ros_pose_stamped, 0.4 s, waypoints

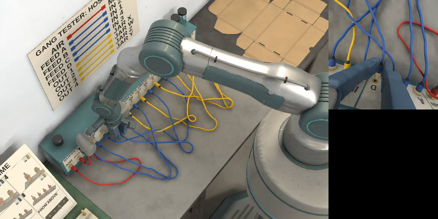R 583 219 52, 0 -5 -100, 0 100 -5, 10. Camera -46 659 1502, 34 -37 -87, -77 -64 -3
pose: {position: {x: 0.5830, y: 0.2193, z: 0.0519}, orientation: {x: -0.002, y: -1.000, z: 0.027, w: 0.001}}
gripper: {position: 0.0102}

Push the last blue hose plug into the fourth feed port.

pose: {position: {x: 0.5838, y: 0.2169, z: 0.0510}, orientation: {x: -0.003, y: -1.000, z: 0.027, w: 0.001}}
gripper: {position: 0.0002}
